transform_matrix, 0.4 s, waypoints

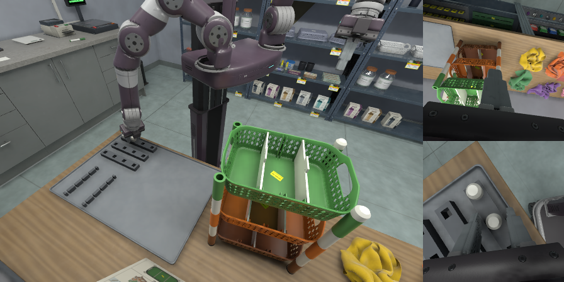R -189 -471 42, -44 1 -90, 3 100 0, 41. L 415 -3 480, 13 -34 -93, 93 37 0, 0. Base. Camera 567 -671 680, -52 51 -68, 67 74 5
right matrix: -0.897 0.027 -0.441 -0.189 0.025 1.000 0.012 -0.471 0.441 -0.001 -0.897 0.042; gripper: 0.041
left matrix: -0.342 0.931 0.128 0.415 0.867 0.365 -0.339 -0.003 -0.362 -0.004 -0.932 0.480; gripper: 0.000
base: 0.000 0.000 0.000

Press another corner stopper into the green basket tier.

right matrix: -0.897 0.027 -0.441 -0.189 0.025 1.000 0.010 -0.471 0.441 -0.002 -0.897 0.042; gripper: 0.001
left matrix: -0.342 0.931 0.128 0.415 0.867 0.365 -0.338 -0.003 -0.362 -0.005 -0.932 0.480
